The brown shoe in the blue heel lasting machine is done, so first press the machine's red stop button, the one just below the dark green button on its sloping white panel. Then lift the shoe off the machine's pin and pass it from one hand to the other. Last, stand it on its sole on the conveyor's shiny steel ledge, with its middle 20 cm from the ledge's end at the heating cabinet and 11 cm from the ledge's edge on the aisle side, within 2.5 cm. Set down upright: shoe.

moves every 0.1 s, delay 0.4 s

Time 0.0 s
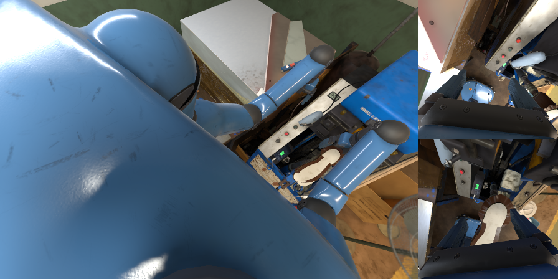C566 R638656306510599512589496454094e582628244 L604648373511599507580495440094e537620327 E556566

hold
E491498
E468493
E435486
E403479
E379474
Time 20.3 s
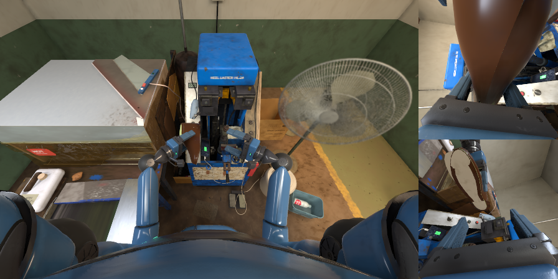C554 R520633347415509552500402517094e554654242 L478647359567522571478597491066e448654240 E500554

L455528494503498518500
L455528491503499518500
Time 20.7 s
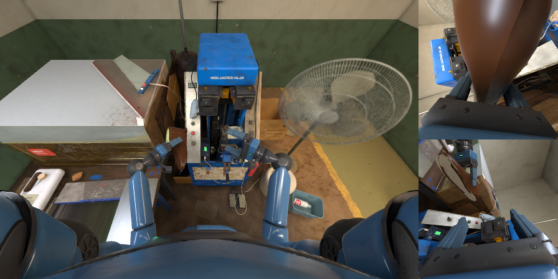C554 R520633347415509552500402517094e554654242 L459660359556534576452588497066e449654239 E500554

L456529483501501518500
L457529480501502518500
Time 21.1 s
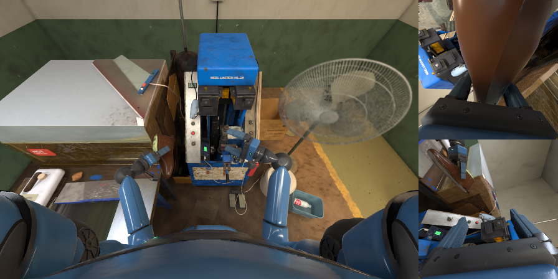C554 R520633347415509552500402517094e554654242 L439673354545545577430571500066e450654239 E500554

L462529472499503517500
L464528470499504516500
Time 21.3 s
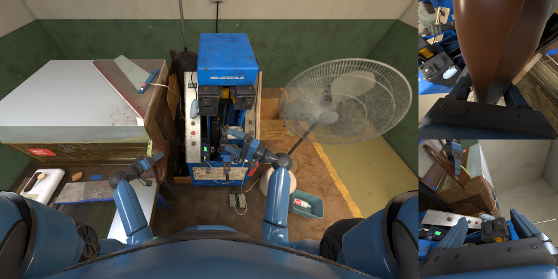C554 R520633347415509552500402517094e554654242 L429680351539550577421561501066e451654239 E500554

L465528467498505516500
L467528465498505516500
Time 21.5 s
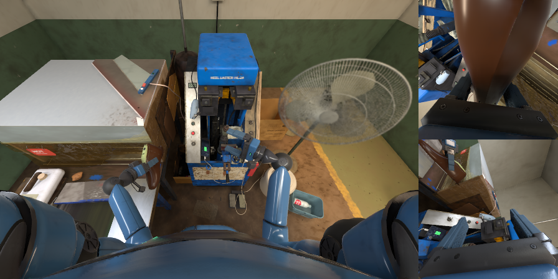C554 R520633347415509552500402517094e554654242 L420687345533555577413549503066e452654239 E500554

L470529463498505515500
L473528462498506514500
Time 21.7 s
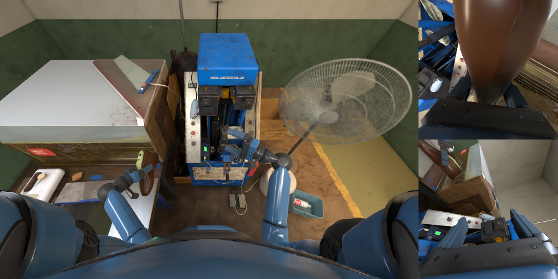C554 R520633347415509552500402517094e554654242 L411693339528559575408538505066e453654240 E500554

L476526461498507514500
L481525464499506512500
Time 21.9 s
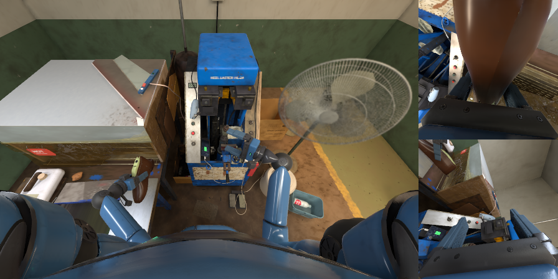C554 R520633347415509552500402517094e554654242 L404700332524563574404526509066e453654240 E500554

L488524470499504508500
L494524476499502504500
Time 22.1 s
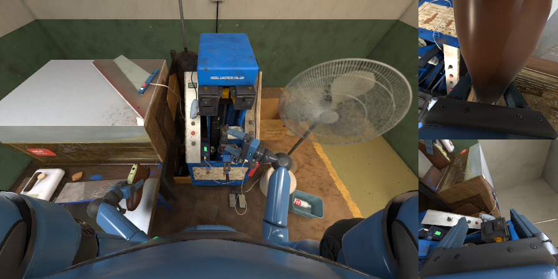C554 R520633347415509552500402517094e554654242 L397706324520567572402516513066e453654241 E500554

L498525480499501502500
L500524483
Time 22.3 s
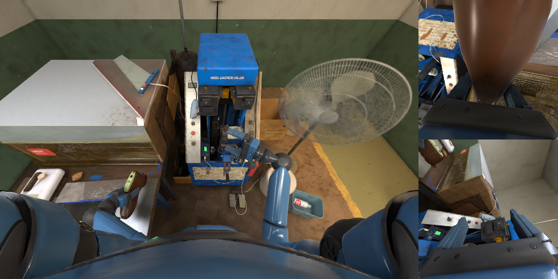C554 R520633347415509552500402517094e554654242 L392712315517569570402505518066e454654242 E500554

L500520488
L500515492
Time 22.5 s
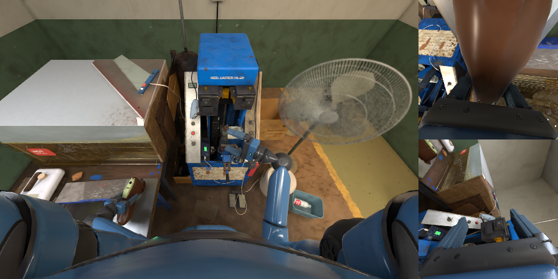C554 R520633347415509552500402517094e554654242 L390718309515570570402501520066e453654243 E500554

L501512494
L501509496
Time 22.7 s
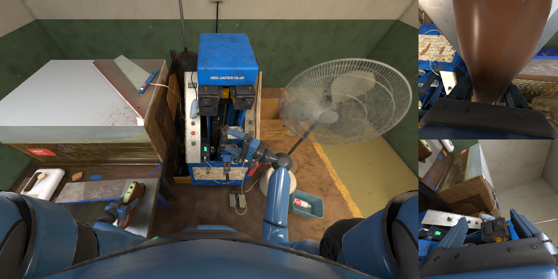C554 R520633347415509552500402517094e554654242 L389724305515571569402500521066e453654243 E500554

L500507498
L500505498
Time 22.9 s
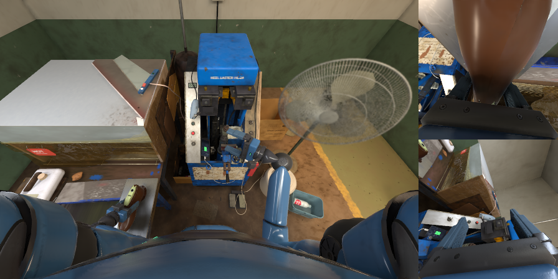C554 R520633347415509552500402517094e554654242 L389728303515571569402500521066e452654244 E500554

hold
hold
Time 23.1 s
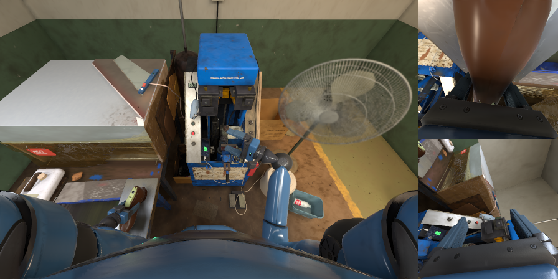C554 R520633347415509552500402517094e554654242 L390731302515571569402500521066e451654244 E500554

hold
hold
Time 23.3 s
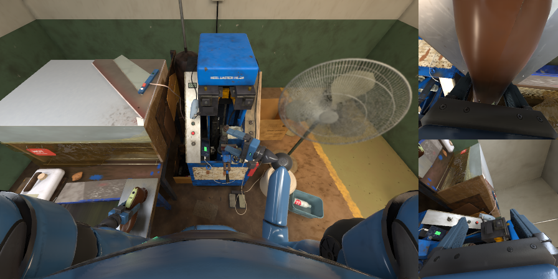C554 R520633347415509552500402517094e554654242 L389733302515571569402500521066e450654244 E500554

hold
R501500501
hold
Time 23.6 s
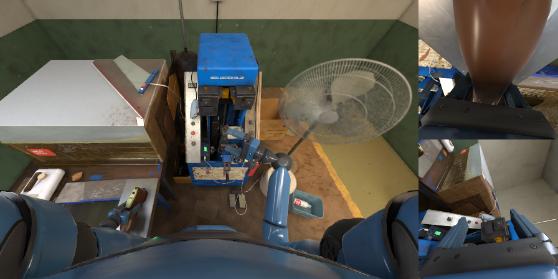C554 R520633347415509552500402517094e554654242 L389733301515571569402500521066e449654245 E500554

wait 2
L500501500
L500502500
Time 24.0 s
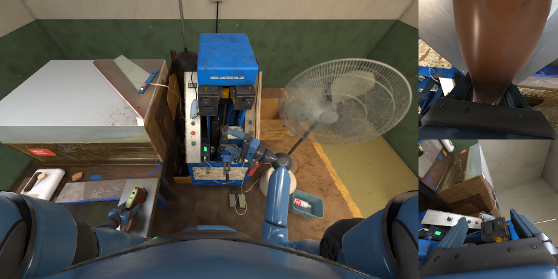C554 R520633347415509552500402517094e554654242 L389733301515571569402500521066e449654245 E500554

hold
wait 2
R499500500 L500503500500500500528
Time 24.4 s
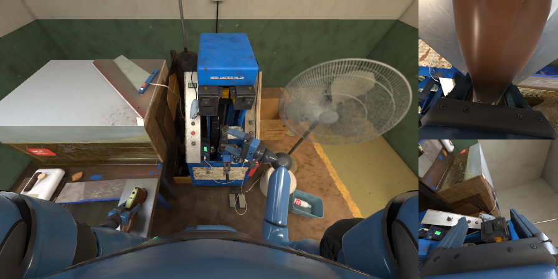C554 R520633347415509552500401517094e554654242 L389733301515571569402500521066e449654245 E500554

hold
hold
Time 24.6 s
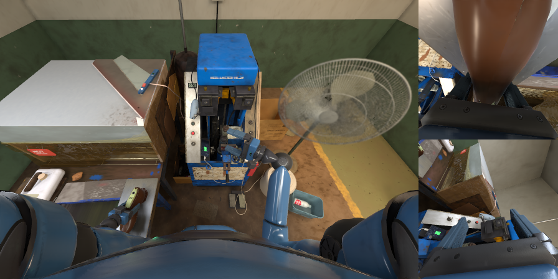C554 R520634347415509552500401517094e554654243 L389733302515571569402500521066e449654245 E500554

hold
hold
hold
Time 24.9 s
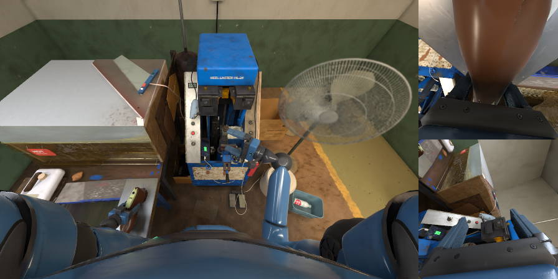C554 R520634347415509552500401517094e554654242 L389733302515570569402500521066e449654245 E500554

L501493502
L501482507
